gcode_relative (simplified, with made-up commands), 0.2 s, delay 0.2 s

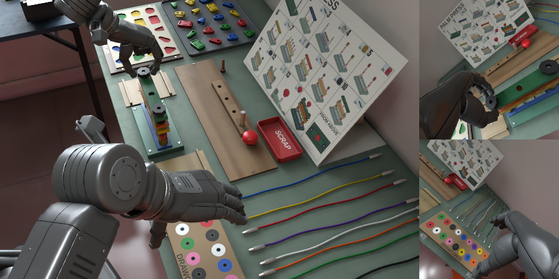R 438 -255 247, 0 0 -100, 97 25 0, 96, tips 15 -12 123, 21 106 124, 4 106 125, -13 107 122, -28 104 102. L 441 243 140, 0 0 -100, -100 -8 0, 29, tips 15 -24 124, 24 -69 125, 6 -68 125, -10 -40 66, -22 -39 59. Camera 377 -574 784, 18 64 -74, 96 -28 -1

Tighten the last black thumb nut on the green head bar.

T1 G91 G1 X0.1 Y0.1 Z0.0
T2 G91 G1 X0.0 Y0.6 Z0.4 A0.2 B0.2 C-9.1 S25.2
T2 M100 (thumb) -0.7 3.1 0.2
T2 M100 (index) 0.0 2.7 0.0
T2 M100 (middle) 0.2 -3.5 0.2
